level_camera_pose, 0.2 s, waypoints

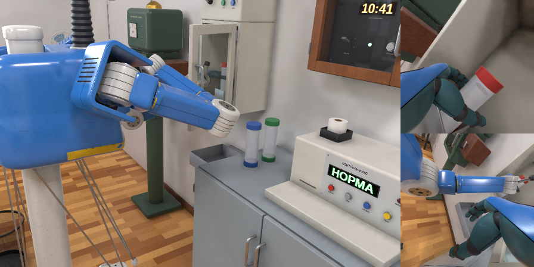R -144 394 1291, 0 100 -1, 28 1 96, 75, tips 15 2 124, 21 91 125, 4 92 126. L 134 310 1669, 94 9 32, 32 1 -95, 81, tips 15 2 125, 21 -94 126, 4 -95 126. Base. Camera 1399, 1 35 94, 100 -3 0
R464598573500600499528501596075t500500500i500500500m500500500 L533578667594509532532501405081t500500500i500500500m500500500 B500500500

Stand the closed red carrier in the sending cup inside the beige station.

L532578667594509532532501405081
